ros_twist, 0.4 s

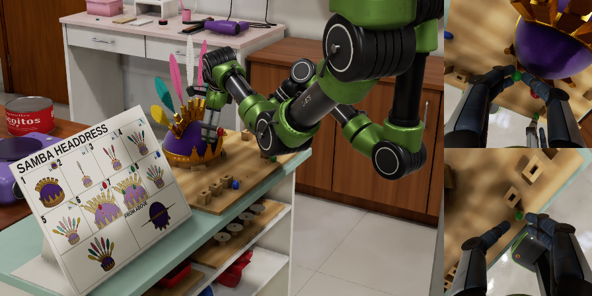R 447 -350 65, 13 -16 -98, -79 -62 0, 24, tips 0 -21 145, 12 20 146, -12 20 146. L 596 -240 114, 16 8 -98, 25 -97 -4, 9, tips 0 14 145, 12 -12 147, -12 -13 147. Base. Camera -159 1366 816, 38 -84 -39, -91 -41 0

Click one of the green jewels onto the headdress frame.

right_twist: {linear: {x: 0.000, y: 0.000, z: 0.000}, angular: {x: 0.00, y: 0.00, z: 0.00}}
right_gripper: {position: 0.024}
right_thumb: {thumb_x: 0.000, thumb_y: 0.000, thumb_z: 0.000}
right_index: {index_x: 0.000, index_y: 0.000, index_z: 0.000}
right_middle: {middle_x: 0.000, middle_y: 0.000, middle_z: 0.000}
left_twist: {linear: {x: -0.002, y: 0.002, z: -0.018}, angular: {x: 0.00, y: 0.00, z: 0.00}}
left_gripper: {position: 0.000}
left_thumb: {thumb_x: 0.000, thumb_y: -0.013, thumb_z: -0.005}
left_index: {index_x: 0.000, index_y: 0.010, index_z: -0.002}
left_middle: {middle_x: 0.000, middle_y: 0.010, middle_z: -0.003}
cmd_vel: {linear: {x: 0.000, y: 0.000}, angular: {z: 0.000}}
